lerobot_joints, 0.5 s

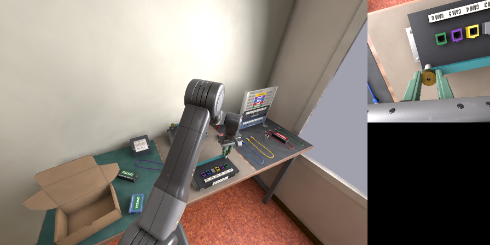R joints 52 55 67 0 58 -45, 378 -520 84, 0 0 -100, 13 99 0, 25. Torso joints 524. Base. Camera -88 -37 731, 75 -33 -57, -40 -92 0
{"j1.pos": 52.4, "j2.pos": 55.0, "j3.pos": 66.5, "j4.pos": 0.0, "j5.pos": 58.3, "j6.pos": -44.6, "grip.pos": 23, "t1.pos": 523.5, "forward.pos": 0.0, "left.pos": 0.0, "turn_left.pos": 0.0}

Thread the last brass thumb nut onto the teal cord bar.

{"j1.pos": 52.3, "j2.pos": 55.3, "j3.pos": 66.2, "j4.pos": 0.0, "j5.pos": 58.6, "j6.pos": 17.8, "grip.pos": 0, "t1.pos": 523.5, "forward.pos": 0.0, "left.pos": -0.2, "turn_left.pos": 0.0}
